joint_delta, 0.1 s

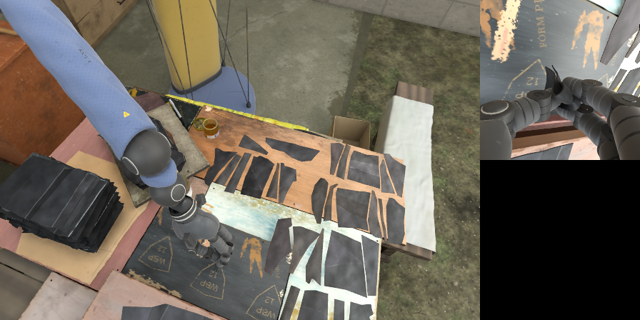R joints 85 55 -111 67 -39 5 63, 978 -623 814, 45 9 -89, 64 66 39, 0, tips 0 -8 174, 15 11 177, -15 6 177. Torso joints 738. Camera 1189 -717 1651, -41 32 -85, 62 78 0

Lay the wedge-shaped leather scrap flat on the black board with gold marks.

R489512505507522504493500t500504499i500495498m500495498
